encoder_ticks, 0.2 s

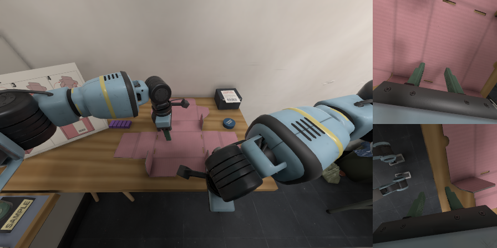R joints 128 25 -104 137 77 -82 23, 340 -78 42, 16 0 -99, 99 -1 16, 50. L joints 122 20 -96 82 93 -80 -27, 570 71 41, 0 -7 -100, -100 -3 0, 50. Torso joints 333. Base. Head -1 46. Camera 219 -1 455, 70 -1 -72, -1 -100 0
3504,2338,868,3608,2921,1114,2314,50,3438,2280,951,2983,3107,1137,1740,50,333,0,0,2048,2040,2569

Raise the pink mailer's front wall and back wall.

3497,2337,859,3608,2902,1117,2307,50,3432,2277,949,2977,3100,1142,1730,50,333,0,0,2048,2039,2568
